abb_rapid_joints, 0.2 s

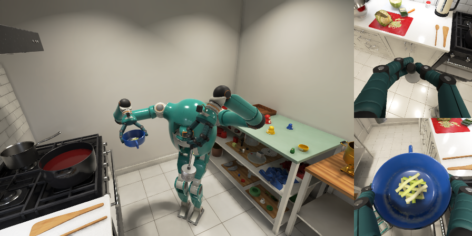R joints 68 70 -9 119 92 -78 102, 497 -163 305, 49 59 -64, 76 -65 -1, 122, tips 0 -75 144, 12 66 147, -12 63 148. L joints 111 77 -48 86 -87 79 -76, 616 246 438, 67 -32 -67, -43 -90 0, 4, tips 0 10 144, 12 -7 145, -12 -16 146. Torso joints 443. Base. Camera 1147 454 795, -82 -41 -40, -43 90 -4
T_ROB_R: MoveAbsJ [67.8,69.9,-9.3,119.5,91.5,-78.3,101.6], vmax, fine, tool0;
T_ROB_R: g_MoveTo 122.2;
T_ROB_R: Set_thumb [0.0,-75.2,143.6];
T_ROB_R: Set_index [11.5,65.6,146.7];
T_ROB_R: Set_middle [-11.5,62.6,147.6];
T_ROB_L: MoveAbsJ [111.2,76.5,-48.2,85.9,-87.2,79.2,-75.7], vmax, fine, tool0;
T_ROB_L: g_MoveTo 4.4;
T_ROB_L: Set_thumb [0.0,10.3,143.8];
T_ROB_L: Set_index [11.5,-6.9,145.1];
T_ROB_L: Set_middle [-11.5,-15.6,145.8];
Set_torso [442.6];
Set_base [0.0,0.0,0.0];

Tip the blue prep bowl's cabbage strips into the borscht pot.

T_ROB_R: MoveAbsJ [67.8,70.0,-9.2,119.6,91.6,-78.3,101.7], vmax, fine, tool0;
T_ROB_R: g_MoveTo 107.7;
T_ROB_R: Set_thumb [0.0,-51.5,150.2];
T_ROB_R: Set_index [11.5,36.8,149.6];
T_ROB_R: Set_middle [-11.5,32.4,149.3];
T_ROB_L: MoveAbsJ [111.1,76.7,-48.1,86.2,-87.2,79.2,-75.5], vmax, fine, tool0;
T_ROB_L: g_MoveTo 0.0;
T_ROB_L: Set_thumb [0.0,-10.8,132.1];
T_ROB_L: Set_index [11.5,1.2,141.7];
T_ROB_L: Set_middle [-11.5,11.4,131.9];
Set_base [2.9,-18.0,-6.4];
